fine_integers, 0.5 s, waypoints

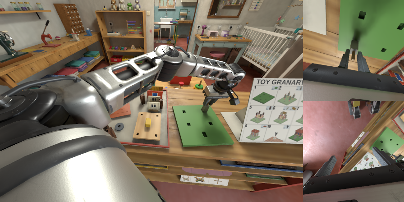R 343 -212 385, 0 0 -100, 0 100 0, 110. L 612 105 85, 15 15 -98, -72 70 -1, 23. Base. Head 43 43. Camera 100 57 480, 53 50 -68, 69 -73 0
34310,-21184,38502,0,31413,1,11000,61170,10530,8539,-11446,27109,1138,2333,0,0,0,7557,7495

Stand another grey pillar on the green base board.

34325,-21182,38505,1,31415,0,11000,61116,10738,10371,-11439,27103,1130,2298,-13,-7,0,7546,7496
